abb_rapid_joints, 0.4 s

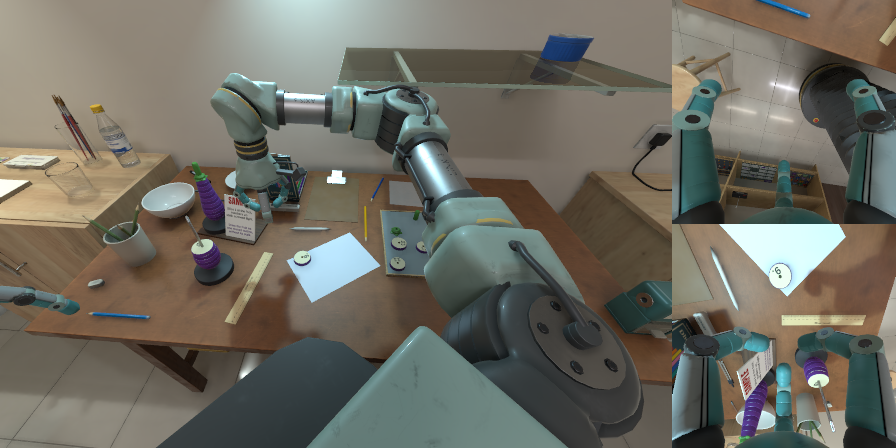R joints 100 41 -91 94 -121 116 99, 528 -228 167, 0 0 -100, -10 100 0, 35, tips 0 -26 133, 22 12 133, -22 12 133. L joints 108 41 -94 104 -114 116 -66, 480 201 210, 0 0 -100, 0 -100 0, 142, tips 0 82 147, 71 -41 147, -71 -41 147. Torso joints 256. Base. Head -41 43. Camera 89 -54 547, 55 -48 -69, -66 -75 0
T_ROB_R: MoveAbsJ [99.6,40.6,-91.4,93.6,-121.4,115.9,98.9], vmax, fine, tool0;
T_ROB_R: g_MoveTo 34.9;
T_ROB_R: Set_thumb [0.0,-26.0,132.6];
T_ROB_R: Set_index [22.0,12.3,132.5];
T_ROB_R: Set_middle [-21.8,12.5,132.7];
T_ROB_L: MoveAbsJ [107.9,40.9,-94.0,103.6,-113.7,115.7,-65.7], vmax, fine, tool0;
T_ROB_L: g_MoveTo 142.1;
T_ROB_L: Set_thumb [0.0,82.0,146.6];
T_ROB_L: Set_index [71.1,-41.0,146.5];
T_ROB_L: Set_middle [-71.1,-41.0,146.5];
Set_torso [256.2];
Set_base [0.0,0.0,0.0];
Set_head [-41.2,43.0];

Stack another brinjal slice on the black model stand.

T_ROB_R: MoveAbsJ [91.8,48.0,-91.9,103.2,-124.1,108.4,99.4], vmax, fine, tool0;
T_ROB_R: g_MoveTo 50.7;
T_ROB_R: Set_thumb [0.0,-33.1,134.0];
T_ROB_R: Set_index [28.5,16.9,134.4];
T_ROB_R: Set_middle [-29.3,17.1,134.5];
Set_base [0.1,0.1,0.0];
